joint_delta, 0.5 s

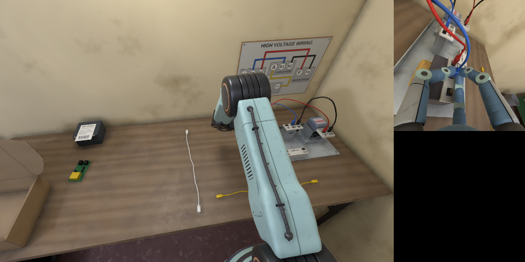R joints 26 54 87 111 -73 53, 350 -443 118, -52 -77 -37, -84 55 5, 1, tips 0 -16 143, 4 2 146, -4 2 147. Torso joints 288. Base. Head -33 45. Camera 40 165 742, 59 -39 -71, -55 -83 0

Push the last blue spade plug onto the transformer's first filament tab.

R500500499502500498514t500480498i503502501m498502500 B500500500 E500500
